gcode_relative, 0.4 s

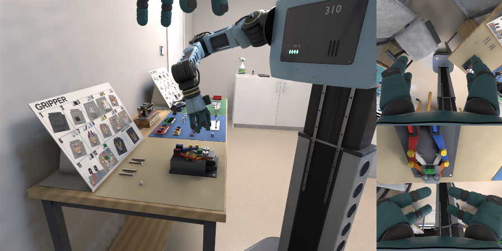R 286 -240 126, -26 22 -94, -65 -76 0, 25, tips 19 -20 109, 19 21 110, -19 21 110, -19 -21 110. L 563 87 448, 0 0 -100, 0 -100 0, 112, tips 19 66 131, 19 -66 131, -19 -66 131, -19 66 131. Base. Camera 695 350 401, -47 -82 -33, -87 50 0

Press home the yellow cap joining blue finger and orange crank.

T1 G91 G1 X-2.1 Y-8.4 Z-39.1 A-1.0 B-1.6 C0.4 S16.3
T1 M100 (thumb) 0.0 5.2 -1.7
T1 M100 (index) 0.0 -5.5 -2.8
T1 M100 (middle) 0.0 -5.7 -2.8
T1 M100 (ring) 0.0 5.5 -2.8
